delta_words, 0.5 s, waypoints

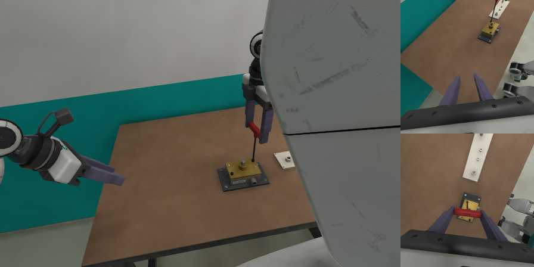R 141 404 519, -1 100 0, 30 0 -95, 77. L -260 404 368, 36 84 40, 74 0 -67, 42. Base. Camera 586, -5 61 79, 100 8 0

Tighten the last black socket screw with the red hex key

R right 1 up 8 ccw 34 close 10 L right 0 B500500500
